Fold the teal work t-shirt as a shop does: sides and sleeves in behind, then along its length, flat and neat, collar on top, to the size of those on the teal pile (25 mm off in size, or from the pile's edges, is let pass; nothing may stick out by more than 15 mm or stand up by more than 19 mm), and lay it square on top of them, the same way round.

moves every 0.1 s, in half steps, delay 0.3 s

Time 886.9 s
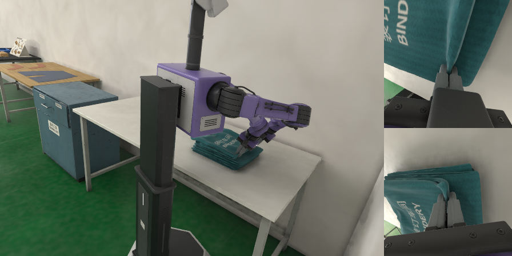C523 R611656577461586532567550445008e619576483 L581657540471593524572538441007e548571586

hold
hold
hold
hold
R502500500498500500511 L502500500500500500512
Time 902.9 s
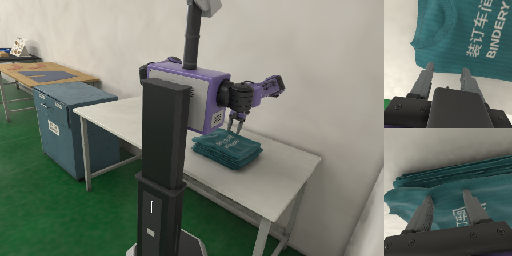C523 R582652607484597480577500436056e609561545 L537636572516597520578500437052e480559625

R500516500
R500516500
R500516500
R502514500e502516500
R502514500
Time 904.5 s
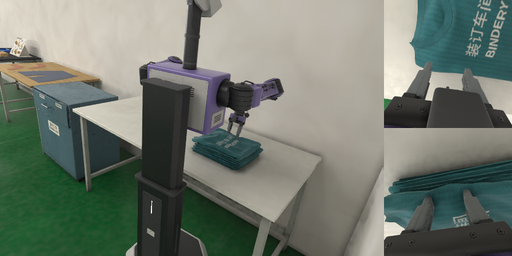C523 R582656607484597480577500436056e609563546 L538635571516597520578500437064e481558625

R500446500500500500506 L509484490500502500506
R498444501 L509484490
R495442503498500500512 L509482490500500500506
R491444504 L509482490500500500500
R491444504498500501509 L509482490500500500505
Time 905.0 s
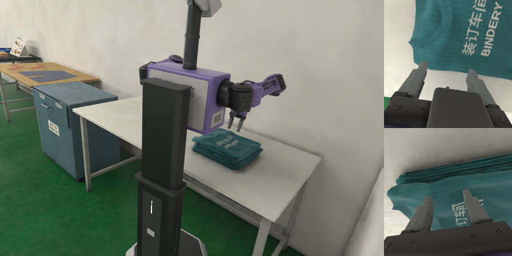C523 R582646607484597481577500436062e610556544 L539632570516597520577500437076e483556624

R490446506e499478496 L508484492e510496494
R490450506500500500509e499480496 L508486492500500500504
R490454506 L506486491
R488458505500500500506 L506488491500500500503
R489464503 L504490493
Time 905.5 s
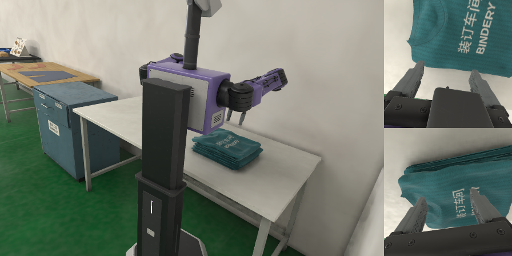C523 R580634608483597480577500436088e610551543 L541628568516597520577500436091e485554623

R491470504 L503492495
L503494497
hold
hold
R500498500
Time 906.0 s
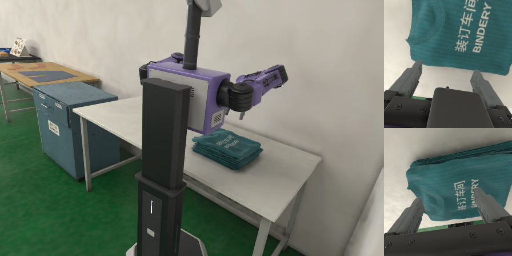C523 R578626609483597480577500436094e609547543 L542626566516597520577500437094e487552622

hold
hold
R500500500
hold
hold
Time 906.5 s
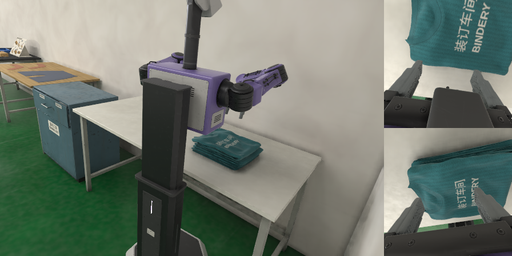C523 R578626609483597480577500436094e609547543 L543626566516597520577500436094e487552622

hold
hold
hold
hold
hold
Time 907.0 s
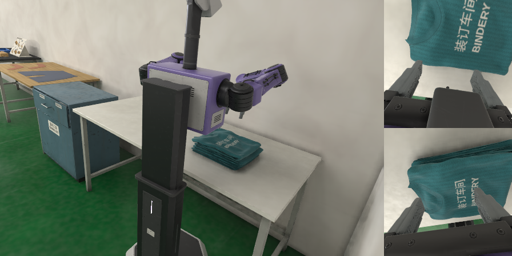C523 R578626609483597480577500436094e609547543 L543626566516597520577500436094e487552622

done
